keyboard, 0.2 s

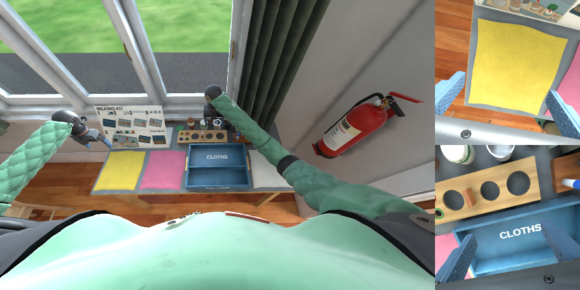R -17 673 586, 1 100 0, 100 -1 0, 87. L -658 689 432, 0 100 0, 100 0 0, 110. Base. Head 0 57. Camera 901, 0 84 54, 100 0 0

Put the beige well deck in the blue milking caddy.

R> a25 f28 w10 x20 L> d1 w1
